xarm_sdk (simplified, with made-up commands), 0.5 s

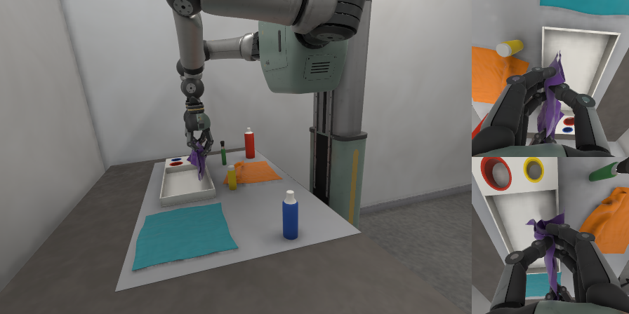R 407 -246 163, -1 0 -100, -100 0 1, 0, tips 0 -5 142, 23 2 144, 0 12 147, -23 4 145. L 406 -78 159, 0 1 -100, 100 -1 0, 0, tips 0 5 143, 23 -1 143, 0 -12 147, -23 -2 145. Base. Camera 458 780 394, -20 -93 -30, -97 23 -8
right.set_servo_cartesian([406.9, -246.0, 163.0, 179.4, -0.3, -90.0])
right.set_gripper_position(0)
right.move_thumb(0.0, -4.7, 142.2)
right.move_index(23.0, 2.5, 144.1)
right.move_middle(0.0, 12.0, 147.5)
right.move_ring(-23.0, 3.6, 144.5)
left.set_servo_cartesian([405.7, -78.4, 159.3, -179.7, -0.5, 89.7])
left.set_gripper_position(0)
left.move_thumb(0.0, 5.4, 143.0)
left.move_index(23.0, -0.8, 143.3)
left.move_middle(0.0, -11.9, 147.5)
left.move_ring(-23.0, -2.4, 144.7)
base.move(0.0, 0.0, 0.0)

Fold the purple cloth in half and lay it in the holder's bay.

right.set_servo_cartesian([406.2, -250.0, 107.2, 179.4, -0.2, -90.1])
right.set_gripper_position(2)
right.move_thumb(0.0, 3.0, 138.2)
right.move_index(23.0, 2.9, 144.3)
right.move_middle(0.0, 1.2, 143.4)
right.move_ring(-23.0, 2.5, 144.0)
left.set_servo_cartesian([403.6, -81.3, 100.0, -179.8, -0.4, 89.7])
left.move_thumb(0.0, -2.6, 138.6)
left.move_index(23.0, -0.8, 143.2)
left.move_middle(0.0, -0.5, 143.2)
left.move_ring(-23.0, -0.6, 143.7)
